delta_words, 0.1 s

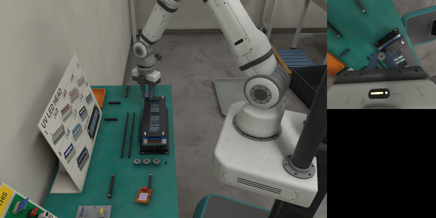R -75 704 1006, 0 100 0, 87 0 -50, 24. Base. Camera 1600, 0 61 79, 100 1 0

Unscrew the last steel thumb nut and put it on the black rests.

R right 0 ccw 31 close 24 B500500500
